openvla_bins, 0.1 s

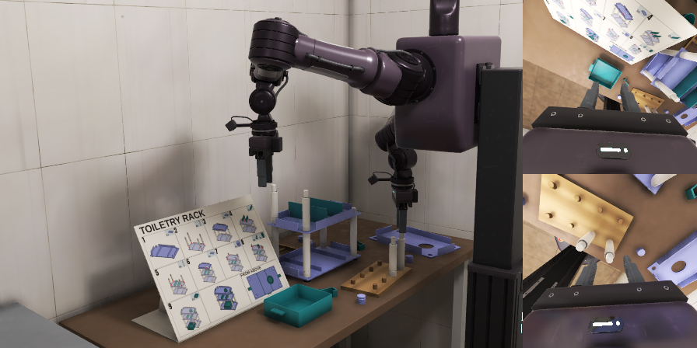R 424 158 1815, 3 98 20, 10 -20 97, 50. L 10 16 1562, 3 98 21, 31 -20 93, 40. Base. Camera 685, -3 -98 -20

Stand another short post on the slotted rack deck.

128 138 130 128 128 128 115 128 128 128 128 128 128 92 128 128 128
